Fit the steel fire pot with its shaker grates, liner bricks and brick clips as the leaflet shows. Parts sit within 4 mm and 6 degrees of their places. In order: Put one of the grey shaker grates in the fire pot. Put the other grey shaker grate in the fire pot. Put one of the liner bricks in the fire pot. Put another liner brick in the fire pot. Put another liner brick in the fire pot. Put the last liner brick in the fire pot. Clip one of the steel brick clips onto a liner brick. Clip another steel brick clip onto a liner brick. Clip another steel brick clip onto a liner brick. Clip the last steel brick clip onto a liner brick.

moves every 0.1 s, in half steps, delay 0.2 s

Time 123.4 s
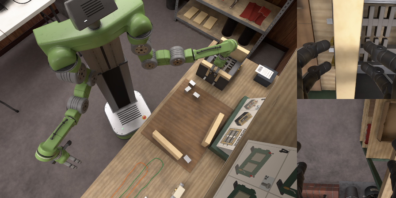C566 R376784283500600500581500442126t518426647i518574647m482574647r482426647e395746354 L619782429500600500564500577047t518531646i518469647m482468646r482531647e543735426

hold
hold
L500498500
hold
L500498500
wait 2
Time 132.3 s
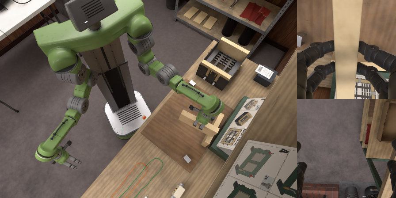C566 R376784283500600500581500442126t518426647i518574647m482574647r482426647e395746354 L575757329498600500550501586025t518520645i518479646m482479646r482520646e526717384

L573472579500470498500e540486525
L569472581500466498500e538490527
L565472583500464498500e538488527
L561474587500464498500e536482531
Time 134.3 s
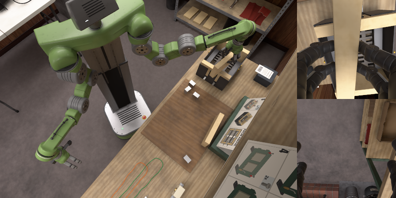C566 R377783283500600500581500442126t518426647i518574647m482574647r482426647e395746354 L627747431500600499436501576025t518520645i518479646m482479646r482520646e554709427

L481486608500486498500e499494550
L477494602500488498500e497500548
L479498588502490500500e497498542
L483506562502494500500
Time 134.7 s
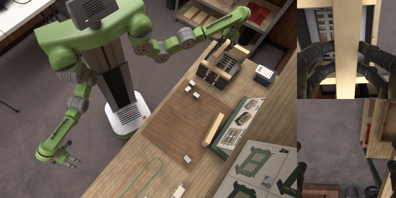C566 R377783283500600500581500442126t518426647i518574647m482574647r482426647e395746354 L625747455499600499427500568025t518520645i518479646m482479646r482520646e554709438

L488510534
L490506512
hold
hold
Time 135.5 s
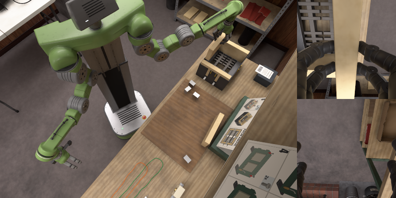C566 R377784283500600500581500442126t518426647i518574647m482574647r482426647e395746353 L623751469500600500424500565025t518520645i518479646m482479646r482520646e553712445

L490484498
hold
hold
hold
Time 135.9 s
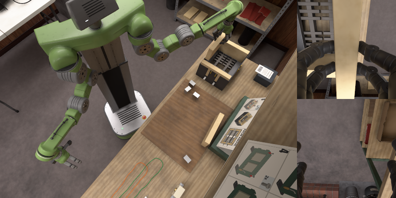C566 R377783283500600500581500442126t518426647i518574647m482574647r482426647e395746353 L622751469500600500424500565025t518520645i518479646m482479646r482520646e553712445

hold
L496498502498498500500
L496510502
L494524502
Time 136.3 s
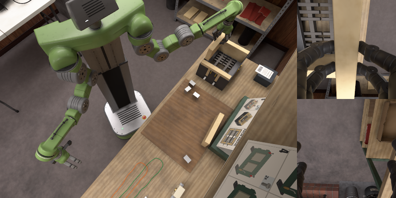C566 R377784283500600500581500442126t518426647i518574647m482574647r482426647e395746353 L622751469500600500424500565025t518520645i518479646m482479646r482520646e552712445

L494534502
L492552500
L492564500
L490566502
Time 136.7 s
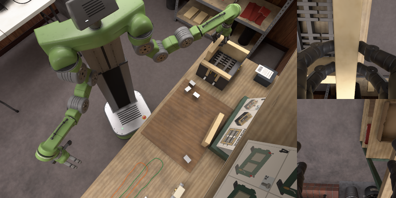C566 R377783283500600500581500442126t518426647i518574647m482574647r482426647e395746353 L622759470499600499423500564025t518520645i518479646m482479646r482520646e552718446

L490558504
L490540504
L492526502
L494512500
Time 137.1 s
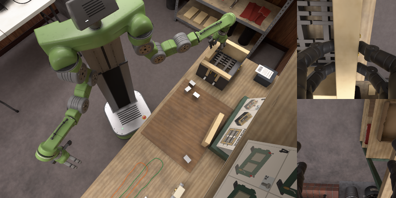C566 R377783283500600500581500442126t518426647i518574647m482574647r482426647e395746353 L621775470499600499423500564025t518520645i518479646m482479646r482520646e551729445

L494508500
L494498500
hold
L496492502
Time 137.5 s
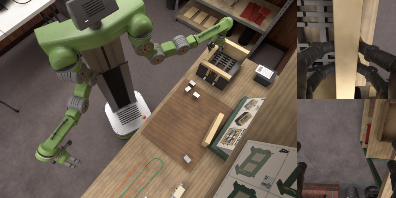C566 R377784283500600500581500442126t518426647i518574647m482574647r482426647e395746353 L621782470499600499423500564025t518520645i518479646m482479646r482520646e550734445

hold
hold
Lt500487494i500527487m500528487r500473487
Lt500517500i500488500m500488500r500511500
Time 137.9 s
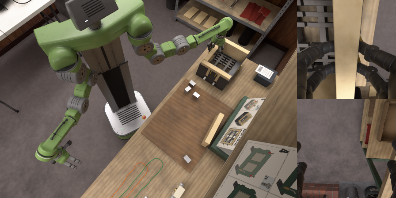C566 R377784283500600500581500442126t518426647i518574647m482574647r482426647e395746353 L621782470500600499424500564025t518520645i518479646m482479646r482520646e550734445

Lt500521499r500510499
Lt500522498i500488499m500489499r500510498
L494510500t500503500i500491500m500491500r500511500
Lt500493502i500498501m500498501r500504502
Lt500490502i500501501m500501501r500500502
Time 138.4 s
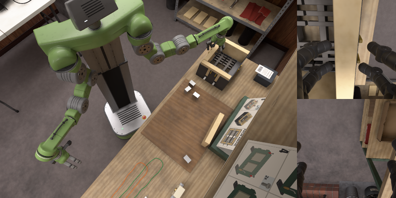C566 R376784283500600500581500442126t518426647i518574647m482574647r482426647e395746354 L621780471500600499423500564055t518540644i518469646m482469646r482529645e550733445

Li500503501
hold
Lr500499500
hold
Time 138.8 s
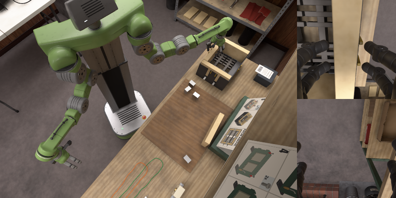C566 R377784283500600500581500442126t518426647i518574647m482574647r482426647e395746354 L621782470500600499423500564049t518532646i518467646m482468646r482532646e550734445

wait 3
L498498500
L500500500
hold
hold
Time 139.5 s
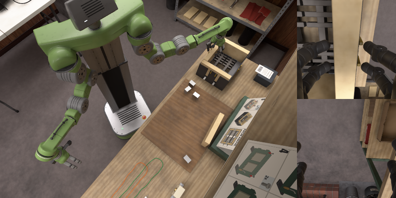C566 R376784283500600500581500442126t518426647i518574647m482574647r482426647e395746354 L621782470499600499423500564047t518531646i518469647m482468646r482532646e550734445

hold
L498476500
L496454498
L492438486
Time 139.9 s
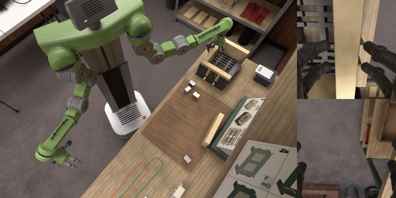C566 R376784283500600500581500442126t518426647i518574647m482574647r482426647e395746354 L621782470499600499423500564047t518531646i518469647m482468646r482532646e550734445

L486440468
L479454438
L471476412
L469490398500498500500
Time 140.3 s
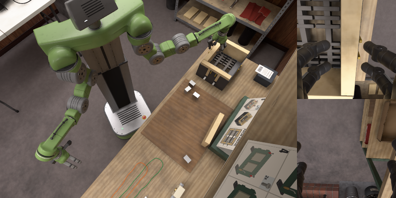C566 R376784283500600500581500442126t518426647i518574647m482574647r482426647e395746354 L620770465500600499423501564047t518531646i518469647m482468646r482532646e549728443

L469498392
L470500390498498502500
L473500392
L475500392498498502500
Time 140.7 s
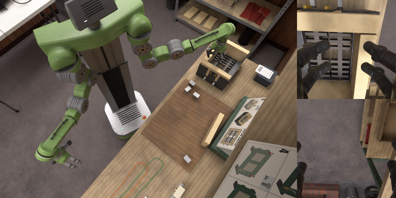C566 R376784283500600500581500442126t518426647i518574647m482574647r482426647e395746354 L614768443501600500423501563047t518531646i518469647m482468646r482532646e541728433

L476502390498496502500
L478506388498496502500
L480508390498496502500
Re500498500 L483510392e493506460
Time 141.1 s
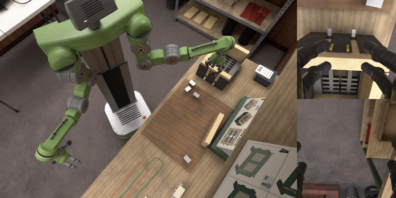C566 R376784283500600500581500442126t518426647i518574647m482574647r482426647e395746354 L609768420501600500421501562047t518531646i518469647m482468646r482532646e535727423

L485510392500498500500
L487512392500496500500
L486510390498496500500
L488510390498496500500
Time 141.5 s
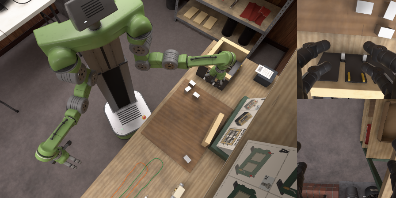C566 R376784283500600500581500442126t518426647i518574647m482574647r482426647e395746354 L605771396500600501420500560047t518531646i518469647m482468646r482532646e533728414

L493510392
L495510392498498500500
L497510392
L499510392498498498500
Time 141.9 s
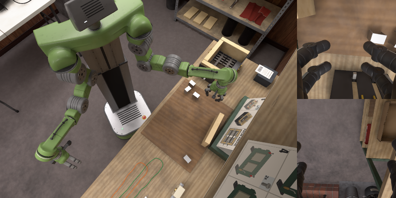C566 R376784283500600500581500442126t518426647i518574647m482574647r482426647e395746354 L603773372499600501418499558047t518531646i518469647m482468646r482532646e534727404

L499510392
L501510392498498498500
L503512392
L505518400
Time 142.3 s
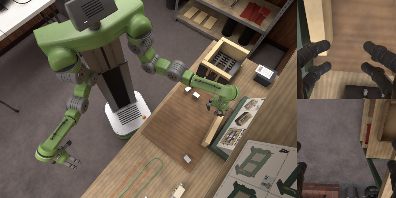C566 R376784283500600500581500442126t518426647i518574647m482574647r482426647e395746354 L603776348499600501417499556047t518531646i518469647m482468646r482532646e539724392

L505526414
L505532444
L504532474
L502520494498500498500
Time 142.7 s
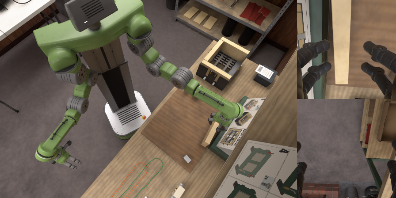C566 R376784283500600500581500442126t518426647i518574647m482574647r482426647e395746354 L604781327499600501417499556047t518531646i518469647m482468646r482532646e545719378

hold
hold
hold
hold
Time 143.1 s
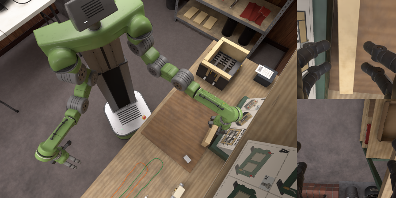C566 R376784283500600500581500442126t518426647i518574647m482574647r482426647e395746354 L604785325500600500417500556047t518531646i518469647m482468646r482532646e546720376

hold
hold
L498498504
hold
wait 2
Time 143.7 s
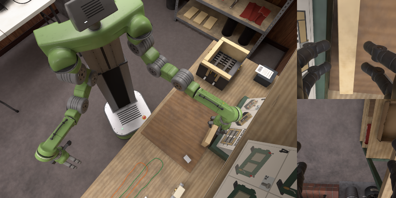C566 R376784283500600500581500442126t518426647i518574647m482574647r482426647e395746354 L604785325500600500417500556047t518531646i518469647m482468646r482532646e546720376

L498506504t500499500i500503499m500503500r500497500
L498516506500498500500t500492499i500512498m500512498r500488498e500518502
L498524506t500498500i500504500m500504500r500496500
L498528504t500501501i500498501m500498501r500502501
L498528502
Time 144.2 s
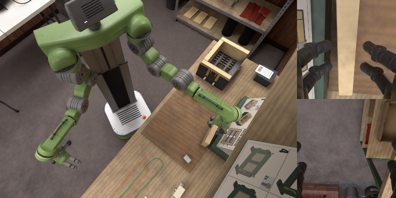C566 R376784283500600500581500442126t518426647i518574647m482574647r482426647e395746354 L604787326500600500417500556041t518529646i518472646m482472646r482528646e546722376

L498526502
L498516502i500498500
hold
hold
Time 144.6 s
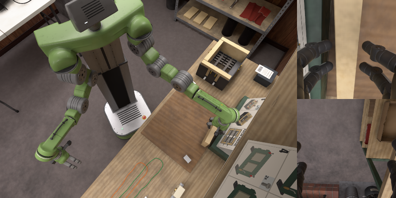C566 R376784283500600500581500442126t518426647i518574647m482574647r482426647e395746354 L604793326500600500417500555043t518530647i518471647m482471647r482529647e546725376

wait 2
Lt500494500i500505500m500505500r500494500
hold
Lt500494500i500505500m500505500r500494500
Lt500494500i500505500m500506500r500494500
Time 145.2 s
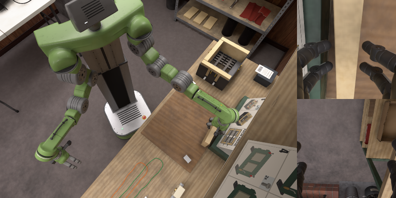C566 R376784283500600500581500442126t518426647i518574647m482574647r482426647e395746354 L604794326500600500417500555042t518528647i518471647m482471647r482528647e546726376

Lt500494500i500505500m500505500r500494500
Lt500499500i500505500m500502500r500499500
Lt500492497i500510497m500511496r500489496
Lt500479491i500528488m500530487r500470487
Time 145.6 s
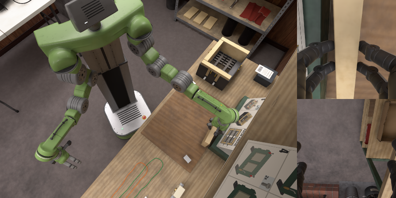C566 R376784283500600500581500442126t518426647i518574647m482574647r482426647e395746354 L604794326500600500417500555029t518522647i518477647m482477647r482522648e546726376

Lt500467483i500543475m500544474r500456473
L498498502t500465480i500546471m500547470r500453469
L498486504i500546471m500547470
L498468506
L496444522498500498500r500454470e492498516
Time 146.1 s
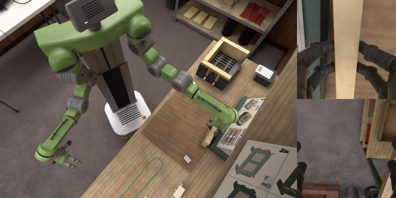C566 R376784283500600500581500442126t518426647i518574647m482574647r482426647e395746354 L604794326500600500417500555025t518520646i518479646m482479646r482520646e546726376

L493420546496500496500t500466481e482504534
L489414570494500494500
L489402584494498490500
L493408590494498490500
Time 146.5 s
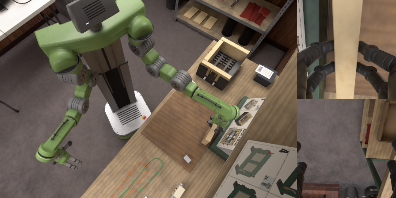C566 R377784283500600500581500442126t518426647i518574647m482574647r482426647e395746354 L604787331500600500417500555025t518519646i518479646m482479646r482520646e543727381

L499416590496498492500
L505428588500498496500
L511424586
L515424586500496498500
